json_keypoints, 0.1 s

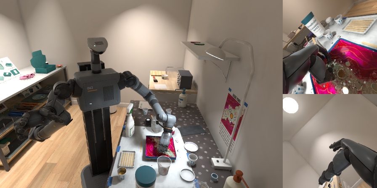R 561 -312 551, 95 32 7, 29 -92 26, 96, tips 17 -13 122, 29 106 123, 6 107 125, -18 107 121. L 423 319 44, -1 1 -100, -67 74 1, 8, tips 17 -28 108, 25 -60 109, 6 -44 69, -13 -41 62. Base. Camera 1122 -243 881, -80 44 -42, 47 88 2
{"right": {"points": [447.8, -349.8, 542.1, 544.3, -258.1, 535.4, 578.1, -364.9, 565.7], "thumb": [16.8, -12.7, 121.9], "index": [29.1, 106.0, 123.5], "middle": [5.6, 107.0, 124.6], "ring": [-18.0, 106.8, 121.1]}, "left": {"points": [424.1, 317.3, 163.7, 414.0, 328.9, 43.9, 432.6, 308.3, 43.5], "thumb": [17.0, -27.8, 107.8], "index": [25.1, -60.2, 109.3], "middle": [5.6, -43.7, 69.0], "ring": [-13.3, -41.2, 61.8]}, "base": [0.0, 0.0, 0.000]}

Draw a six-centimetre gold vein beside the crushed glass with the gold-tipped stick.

{"right": {"points": [447.6, -349.9, 541.9, 544.1, -258.3, 535.3, 577.9, -365.0, 565.5]}, "left": {"points": [424.3, 317.2, 173.1, 414.7, 328.3, 53.3, 432.0, 309.0, 52.9], "thumb": [17.0, -30.8, 107.8], "index": [25.1, -62.1, 109.3], "middle": [5.6, -43.7, 73.6], "ring": [-13.3, -40.2, 65.4]}}
